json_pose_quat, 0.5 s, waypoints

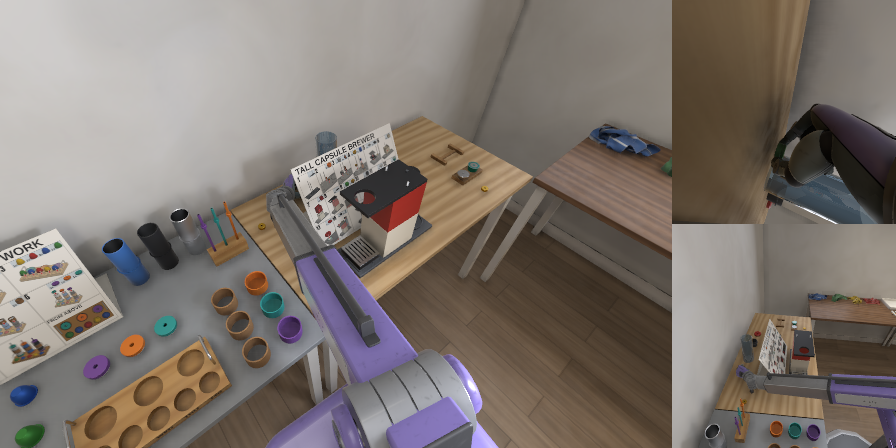R 881 -288 18, 1 -86 -50, 100 3 -2, 1, tips 14 33 121, 16 66 122, 7 33 77, -8 29 70, -17 31 62. Base. Camera 22 128 894, 55 -36 -75, -55 -84 0
{"arm": {"position": [0.881, -0.288, 0.018], "rotation": [0.351, 0.601, 0.625, -0.354], "gripper": 0.001, "thumb": [0.014, 0.033, 0.121], "index": [0.016, 0.066, 0.122], "middle": [0.007, 0.033, 0.077], "ring": [-0.008, 0.029, 0.070], "little": [-0.017, 0.031, 0.062]}, "base": [0.000, 0.000, 0.000]}

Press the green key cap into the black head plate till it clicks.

{"arm": {"position": [0.861, -0.222, 0.018], "rotation": [0.383, 0.541, 0.678, -0.319], "gripper": 0.000, "thumb": [0.015, 0.038, 0.120], "index": [0.016, 0.060, 0.122], "middle": [0.006, 0.033, 0.077], "ring": [-0.008, 0.029, 0.068], "little": [-0.016, 0.031, 0.063]}}
